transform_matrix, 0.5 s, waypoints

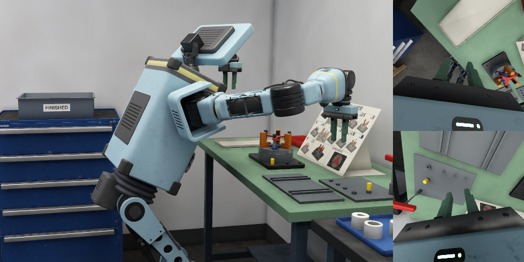R 522 -424 179, 0 0 -100, -38 92 0, 29. L 455 359 306, 0 0 -100, 49 -87 0, 38. Base. Camera -570 -1829 487, 36 92 -17, 93 -36 1
right matrix: -0.923 -0.385 0.004 0.522 -0.385 0.923 0.003 -0.424 -0.005 0.002 -1.000 0.179; gripper: 0.029
left matrix: 0.869 0.494 -0.002 0.455 0.494 -0.869 0.002 0.359 -0.001 -0.003 -1.000 0.306; gripper: 0.038
base: 0.000 0.000 0.000

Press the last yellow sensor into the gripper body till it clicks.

right matrix: -0.995 0.098 0.006 0.553 0.098 0.995 -0.002 -0.544 -0.006 -0.001 -1.000 0.155
